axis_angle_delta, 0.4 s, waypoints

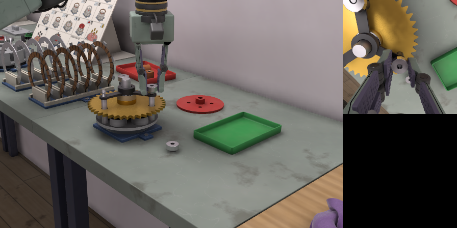R 537 -342 112, 0 0 -100, 71 -70 0, 23. Base. Camera -193 -908 417, 76 53 -38, 58 -81 1

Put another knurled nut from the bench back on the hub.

position: 0.0 0.0 -0.2; rotation: 0.00 0.00 -1.00 55.9; gripper: 1.5
base: 0.0 0.0 0.0
